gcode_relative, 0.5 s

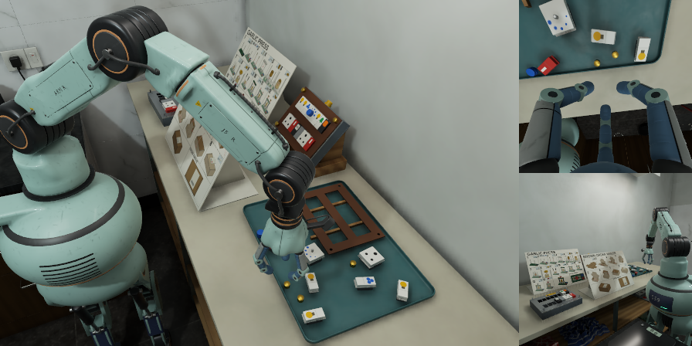R -402 -449 120, 1 1 -100, -82 58 -1, 39, tips 0 -28 147, 24 14 146, -24 14 147. Base. Camera -855 -244 792, 73 -25 -64, -32 -95 0

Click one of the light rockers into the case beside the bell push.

G91 G1 X-68.6 Y-31.0 Z-42.7 A0.0 B0.1 C-1.8 S39.3
